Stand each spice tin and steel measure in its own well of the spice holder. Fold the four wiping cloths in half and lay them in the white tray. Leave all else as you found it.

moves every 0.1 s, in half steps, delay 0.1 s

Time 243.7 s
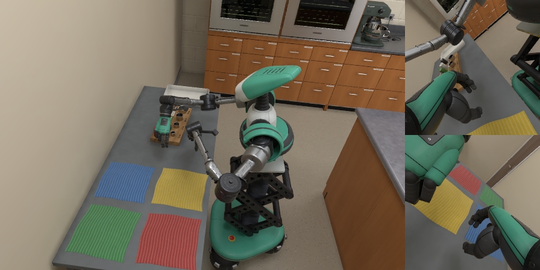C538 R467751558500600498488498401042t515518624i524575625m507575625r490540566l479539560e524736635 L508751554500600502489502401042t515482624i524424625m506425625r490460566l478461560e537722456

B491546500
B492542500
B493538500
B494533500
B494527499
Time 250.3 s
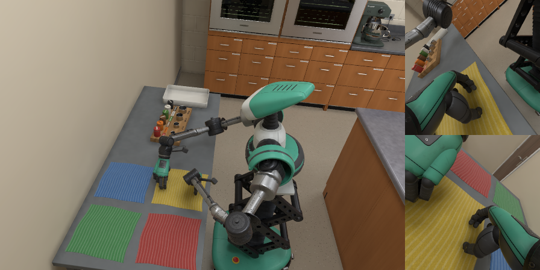C538 R468787522500600500484500401042t515518624i524576625m507576625r490540566l479539560e533751598 L509788514500600501484501401042t515482624i523425626m506424625r490460566l478461560e545732419

L499506498500500503500i501499500
R500506500502500499500
L500506497501500502500
R500508500i500500501m499500501 Li500499500
Lm500501500
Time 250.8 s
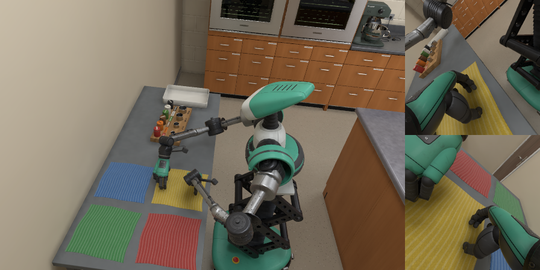C538 R468787522500600500484500401042t515518624i524575625m507575625r490540566l479539560e533751598 L509788514499600502484502401042t515482624i524425626m506424625r490460566l478461560e546732419

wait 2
R500508503t500500501i501501500 Li500499500
hold
L500508500
Rt500499500
Rm500501500 Li500499500
Lt499500501
Rt499499499
Rt500505500i500494500m500495500 Lt500495500i500504500m500505500
L499506498t500495500
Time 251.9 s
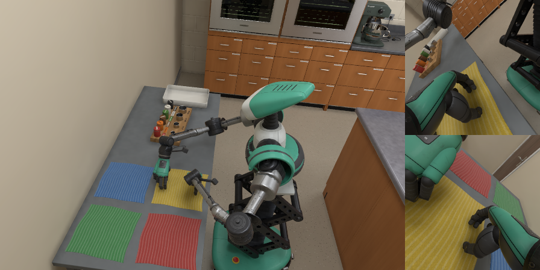C538 R468787522500600500484500401041t515519624i524575626m506575625r490540566l479539560e533751598 L509788514498600501484501401042t515481625i524424625m506425625r490460566l478461560e546732419

Lt500494500i500505500m500505500
Rt500505500i500498499m500495500 L500506500i500505500m500505500
Rm500495500 Lt500493499i500505500m500505500
Rt500506499m500495500 Lt500493499i500505500m500505500
Rt500507500m500495500 Li500505500m500505500
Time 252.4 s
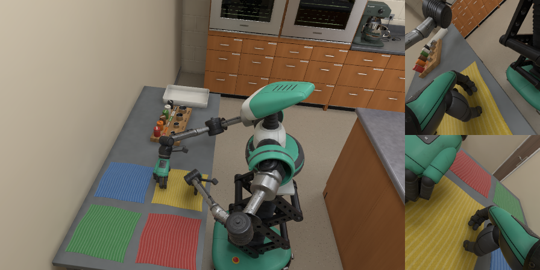C538 R468787522500600500484500401032t515523625i524572625m506568626r490540566l479539560e533751598 L509788514498600501484501401032t515480625i524432625m506433625r490460566l478461560e546732419

Rm500499500 Lt500498500i500506500m500505500
R500508503t500506500 L500504500i500506500m500505500
Rt500511497i499496500m500494498r500500499l500500499 Li500502500m500505500
Rt501520493i499491498m500488496r500500497l500500498 L500508497m500505500
Rt502527490i499487497m500485495l501500497 Lm500506499
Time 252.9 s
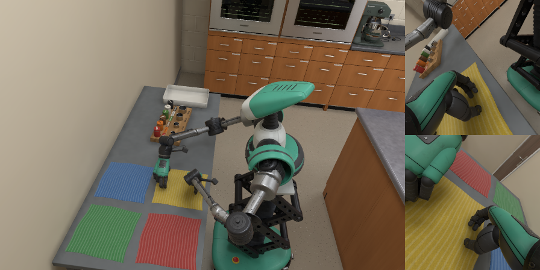C538 R468787522500600500484500401024t515528625i523569625m506565625r490540566l479539559e533751598 L509787515499600502484502401024t515477625i524435626m506441626r490460566l478461560e546732419

Rr500500497 Lm500506500
Rt501510496i499492498r500500497l501500497 L500506497m500505500
Ri499494499m499495499r500500497 Lm500505500
R500506503t501508497i499494499m499494498r500500497l500500498 Lm500505500
Rt501509497i499493499m500493498r500500497l500500498 Lt500496499i499503499m500501499
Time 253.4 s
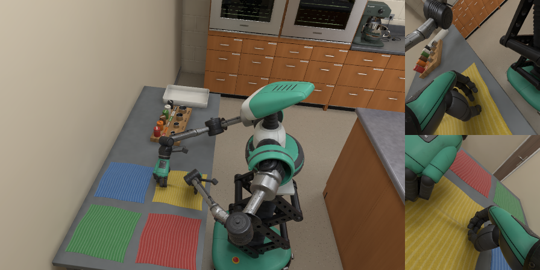C538 R468787522500600500484500401000t517547619i523561623m506556623r490540561l480539555e533751598 L509787514499600502484502401020t515477625i524434626m506450625r490460566l478461560e546732419

Rt501510496i499493498m500492497l500500498 Lt501486497i499508498m499504497r500500498l500500498
R500508503i499492498r500501497l500501498 L499508498t502477494i498513496m499508495r500500497l501500497
Rt501511496m499491497 Lt503474491i498516495m499510494r500500497
Rl500501499 Lm499508496r500500497l501499497
Rt501512495i499491497r499501499l500501499 Lt500489495i499507498r500500497
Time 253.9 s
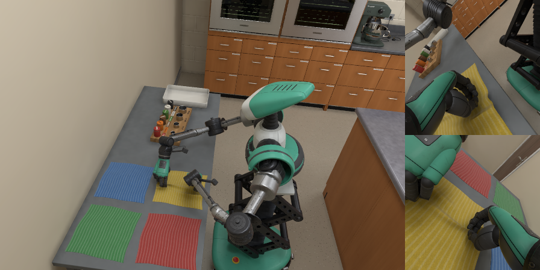C538 R468787522500600500484500401000t517547620i523560624m506555623r491541557l479540552e533751598 L509788514499600502484502401000t518456619i522445623m506457621r490460563l479461557e546732419

Rm500490496 Lt500491497m499505498r500500497l501499498
R500500500500500500500t501513494r499501499l500501499 L500500500t497509505i501497503m500496504r500500504l500501504
Rr500502499 Lt497506505i501498502r500500505
Ri499491497l500501500 Lt497504504i501500502
Lt498500502i501501501
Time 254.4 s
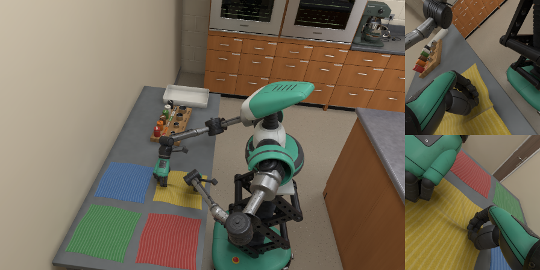C538 R468787522500600500484499401000t517547620i523559624m506554624r490543556l478541551e533751598 L509788514499600502484502401000t517459623i523446624m506457624r490460565l479461559e546732419

Rt501514494 L500504500t498498501i501502501
Rm499490495 L500502500t497504500i501498500m501489501
L502496499t496512500i501491500m501487501
Ri498491497 L503490500t496520499i501484500m501484501
L500482500t499520499i500481500m500484500
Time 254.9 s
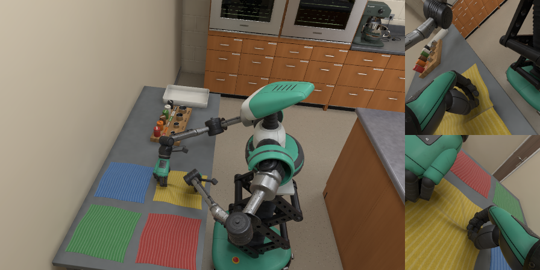C538 R468787522500600500484499401000t517547621i524559624m506554624r490543556l478542551e533751598 L509787514499600502484501401007t515465624i524441625m507445625r490460566l479461560e546732419

R500502500t501515493 L500480500t500517500i499483500m499483500
R500498500 L500482500t501514500i499486500m499481500
R500494500 L500486500m500486500
R500490500 L500490500t500504500m500492500
R500486500m499489495 L500492500
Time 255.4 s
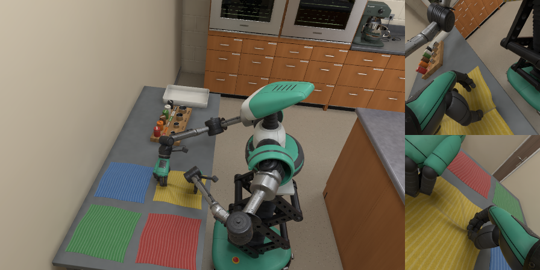C538 R468786522500600500484500401000t516547621i523559624m506554624r490543556l478542551e533751598 L509783514499600502484501401054t515488624i524418625m506419625r490460566l479461560e546731418

R500484500
R498482501
R500482500i499490497
R500484500
R500484500
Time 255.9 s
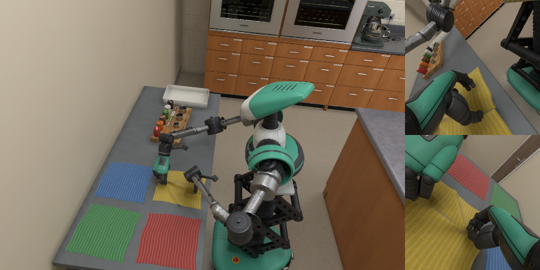C538 R468782522500600500484500401000t516546621i524558624m505553625r490543556l478542551e532750598 L509782514499600502484501401056t515489624i524418625m506418625r490460566l479461560e546731418

R500486500t502516493
R500488500
R500492500m500489494
Rt502516492i498491496
hold
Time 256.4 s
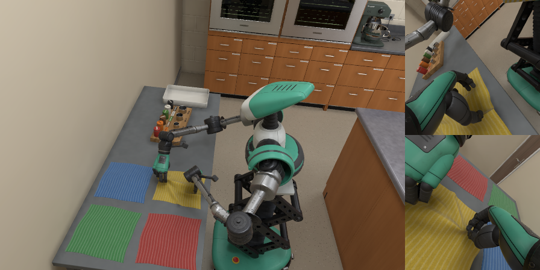C538 R468779522500600500484500401000t516547621i524557625m505554625r490543556l478542551e531748598 L509782514499600502484501401056t515489624i524418625m506418625r490460566l479461560e546731418

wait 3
L494500499t500503500i500497500m500497500
L490502500
L493506500
L498510501m500499500
L500514500
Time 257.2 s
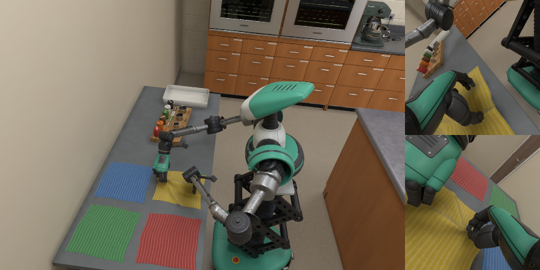C538 R468779522500600500484500401000t516547621i524557624m505554625r490543556l478542551e531748598 L508783514499600502484501401061t515491624i524415625m506415625r490460566l479461560e545731419

L500514500
L500512500
L500510500
L500508500
L500506500
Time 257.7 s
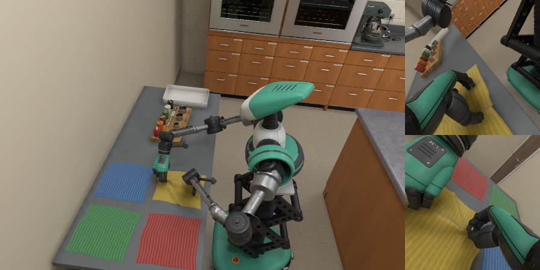C538 R468779522500600500484500401000t516547621i524557624m505554625r490543556l478542551e531748598 L508786514499600502484501401061t515492624i524415625m506415625r490460566l479461560e545732419

hold
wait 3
L502502499
L502504499
L500506500
L500506500
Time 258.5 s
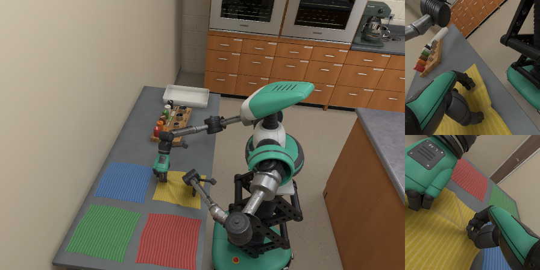C538 R468779522500600500484500401000t516547621i524557624m505554625r490543556l478542551e531748598 L508788514499600502484501401061t515492624i524415625m506415625r490460566l479461560e545733419

L500506500
hold
L500506500
Li500499500
R500498500 Lm500499500
hold
Lt500500501m500499501
hold
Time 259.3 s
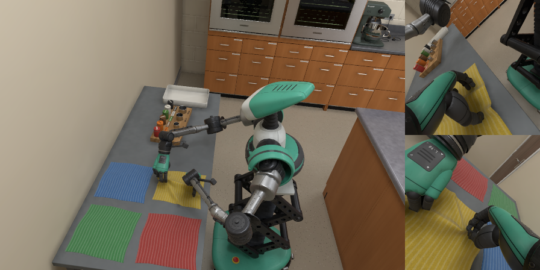C538 R468779522500600500484500401000t516547621i524557624m505554625r490543556l478542551e531748598 L508788514499600501484501401062t515492624i524415625m506415625r490460566l479461560e545733419

hold
Lm500498500
hold
Lt500497500i500505500m500505500
L500506500m500505500
Li500505500m500505500
Li500505500m500505500
Li500505500m500505500
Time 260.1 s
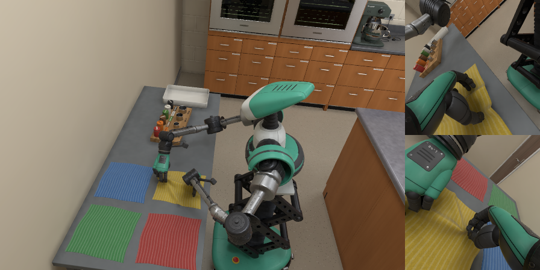C538 R468779522500600500484500401000t516547621i524557624m505554625r490543556l478542551e531748598 L508788514499600501484501401059t515492625i524419625m506418626r490460566l479461560e545733419

Lt500501500i500505500m500505500
Li500505500m500505500
Li500505500m500505500
L500504497i500505500m500506500
L500506497i500505500m500506500
Li500506500m500506500
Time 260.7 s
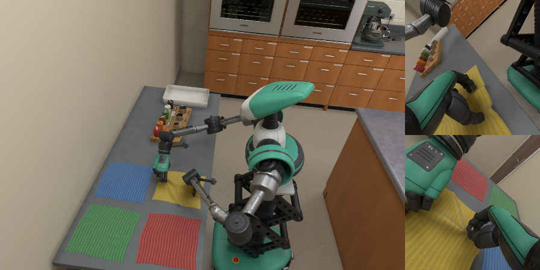C538 R468779522500600500484500401000t516547621i524557624m505554625r490543556l478542551e531748599 L508788514499600502484501401054t515493625i524424626m506425626r490460566l479461560e545733419

Li500506500m500506500
Li500506500m500507500
Li500507499m500502499
Li500507500
Li500507500
Lt500499500i500502500m500501500
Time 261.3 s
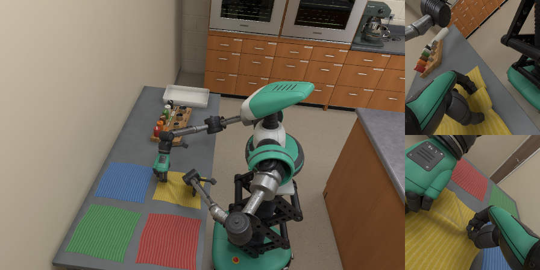C538 R468779522500600500484500401000t516547621i524557624m505554625r490543556l478542551e531748598 L508788515499600502484502401048t515493625i524431626m507429625r490460566l479461560e545733419

Lt500494499i499505498m500504499r500500499l500499499
Lt500489500i499507498m500506499r500500497l500500498
Lt501486499i499510498m500507498l501500497
Lt501488499i499511498m500506499r500500497l501499497
Lt501488499i499509498m500505499r500500497l501499497
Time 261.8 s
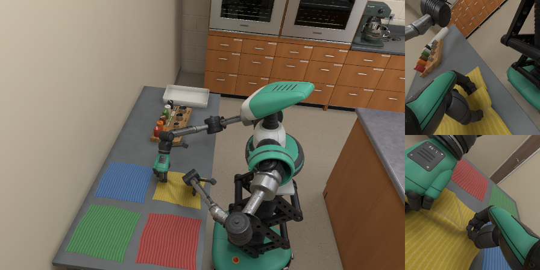C538 R468779522500600500484500401000t516547621i524557624m505554625r490543556l478542551e531748598 L508788514499600502484502401035t515487624i524437625m506436624r490460563l479461557e545733419

L501504502t501488499i499506499m500505500r500500497
Lt501488499i500504500r500500497l500500498
Lt501488499i500504500m500504500r500500497l500500498
Lt501489499i500504500m499504500l500500498
L501504502t500489498i500505499m499505499r500499498l500499498
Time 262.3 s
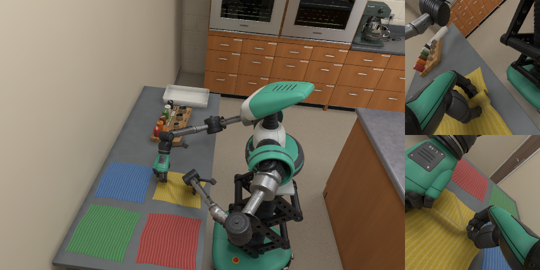C538 R468779522500600500484500401000t516547621i524557624m505554625r490543556l478542551e531748598 L508788514499600501484501401020t515479624i523446624m506443623r490460559l479460553e545733419

Lt500490498i500505499m500505499
Lt500490498
L502504503i499503500m500503500r499499499l500499499
L501504502t501494499i499503500
Lt501494499m500503500r500499499
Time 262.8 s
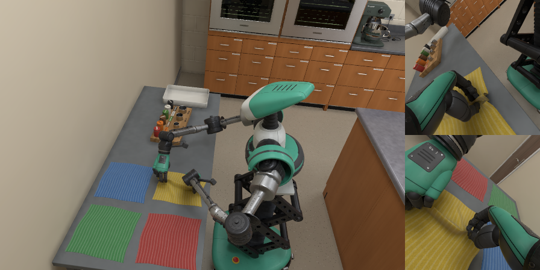C538 R468779522500600500484500401000t516547621i524557624m505554625r490543556l478542551e531748598 L508788514499600501484501401005t515471623i522452623m506449623r490459557l478459551e545733419

Lt501494499i500504500m500503500r500498499
Lt501494499m500504500
Lt501493499i499504499
Lt500491498i499504498m500504499
hold
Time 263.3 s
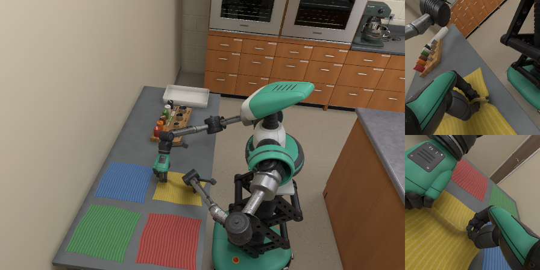C538 R468779522500600500484500401000t516547621i524557624m505554625r490543556l478542551e531748599 L508788514499600502484501401001t515469623i523454624m506452624r490457556l478458551e545733419

Li499505498m499504499
hold
hold
Lt501490498m500504498
R499496498 L500500500
R499490498500498500500 L501490502500498500500
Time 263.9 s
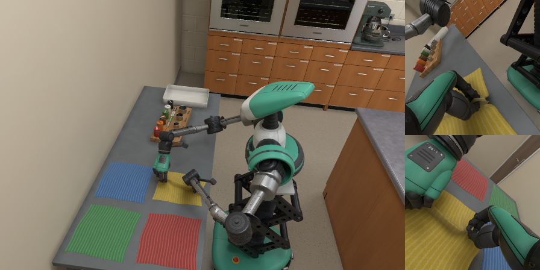C538 R468779522500600500484500401000t516547621i524557624m505554625r490543556l478542551e531748598 L508788514499600502484501401000t515469623i524455624m506453624r490457556l478458551e545733419

R498480497 L502474503499496498500m500505498
R499472496500496500500 L502458506499496498500t501490497
R499466496 L500452507499496498500
R498462494500496500500 L502450506
R498460494 L501450504499498498500
